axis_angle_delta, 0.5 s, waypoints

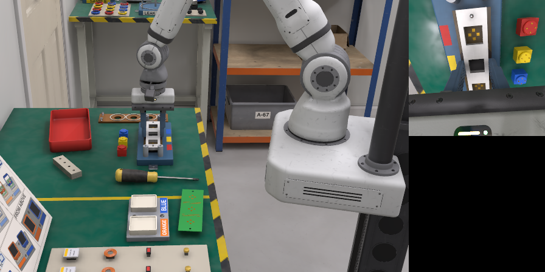R 492 -15 43, 1 0 -100, 96 27 1, 37. Base. Camera 135 1241 691, 15 -88 -45, -98 -19 4

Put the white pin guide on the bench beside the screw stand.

position: 0.0 0.0 0.8; rotation: 0.24 -0.73 -0.64 0.1; gripper: 3.2
base: 0.0 0.0 0.0
